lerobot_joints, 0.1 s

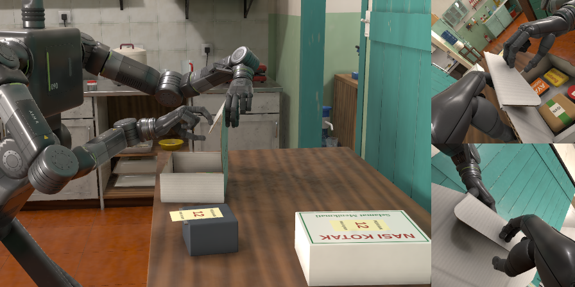R joints 40 19 -76 109 -55 -67 85, 500 43 185, 87 18 -45, 45 9 89, 37, tips 15 24 124, 23 75 123, 6 76 124, -10 41 64, -22 39 59. L joints 61 23 -31 66 86 -90 -58, 562 132 191, 2 -20 -98, -8 98 -20, 90, tips 15 6 124, 24 -100 125, 6 -99 125, -10 -40 66, -22 -39 59. Torso joints 314. Base. Camera 973 -1507 543, -27 93 -24, 96 27 -1
{"right_j1.pos": 40.4, "right_j2.pos": 18.9, "right_j3.pos": -76.1, "right_j4.pos": 108.8, "right_j5.pos": -54.7, "right_j6.pos": -67.4, "right_j7.pos": 84.7, "right_grip.pos": 38, "right_thumb_x.pos": 15.2, "right_thumb_y.pos": 23.7, "right_thumb_z.pos": 124.3, "right_index_x.pos": 22.8, "right_index_y.pos": 75.4, "right_index_z.pos": 123.5, "right_middle_x.pos": 5.7, "right_middle_y.pos": 75.8, "right_middle_z.pos": 123.7, "right_ring_x.pos": -10.1, "right_ring_y.pos": 41.1, "right_ring_z.pos": 64.3, "right_little_x.pos": -21.8, "right_little_y.pos": 39.4, "right_little_z.pos": 58.5, "left_j1.pos": 61.1, "left_j2.pos": 23.3, "left_j3.pos": -30.5, "left_j4.pos": 66.2, "left_j5.pos": 86.0, "left_j6.pos": -90.4, "left_j7.pos": -58.4, "left_grip.pos": 94, "left_thumb_x.pos": 15.2, "left_thumb_y.pos": 5.7, "left_thumb_z.pos": 124.0, "left_index_x.pos": 23.9, "left_index_y.pos": -99.5, "left_index_z.pos": 125.3, "left_middle_x.pos": 6.1, "left_middle_y.pos": -98.8, "left_middle_z.pos": 125.0, "left_ring_x.pos": -9.6, "left_ring_y.pos": -39.9, "left_ring_z.pos": 65.8, "left_little_x.pos": -21.7, "left_little_y.pos": -39.0, "left_little_z.pos": 59.1, "t1.pos": 313.6, "forward.pos": 0.0, "left.pos": 0.0, "turn_left.pos": 0.0}

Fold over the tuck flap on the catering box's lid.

{"right_j1.pos": 40.5, "right_j2.pos": 18.7, "right_j3.pos": -75.9, "right_j4.pos": 108.5, "right_j5.pos": -53.6, "right_j6.pos": -67.2, "right_j7.pos": 84.2, "right_grip.pos": 31, "right_thumb_x.pos": 15.5, "right_thumb_y.pos": 23.5, "right_thumb_z.pos": 124.3, "right_index_x.pos": 23.9, "right_index_y.pos": 69.9, "right_index_z.pos": 125.1, "right_middle_x.pos": 6.7, "right_middle_y.pos": 67.8, "right_middle_z.pos": 123.7, "right_ring_x.pos": -10.1, "right_ring_y.pos": 41.0, "right_ring_z.pos": 64.5, "right_little_x.pos": -21.6, "right_little_y.pos": 39.5, "right_little_z.pos": 59.5, "left_j1.pos": 61.1, "left_j2.pos": 23.3, "left_j3.pos": -30.5, "left_j4.pos": 66.3, "left_j5.pos": 86.0, "left_j6.pos": -90.5, "left_j7.pos": -58.4, "left_grip.pos": 93, "left_thumb_x.pos": 15.3, "left_thumb_y.pos": 5.0, "left_thumb_z.pos": 123.9, "left_index_x.pos": 23.6, "left_index_y.pos": -99.7, "left_index_z.pos": 125.3, "left_middle_x.pos": 6.0, "left_middle_y.pos": -99.0, "left_middle_z.pos": 125.0, "left_ring_x.pos": -9.6, "left_ring_y.pos": -39.8, "left_ring_z.pos": 65.8, "left_little_x.pos": -21.5, "left_little_y.pos": -39.0, "left_little_z.pos": 59.1, "t1.pos": 313.5, "forward.pos": 0.1, "left.pos": -0.2, "turn_left.pos": 0.0}
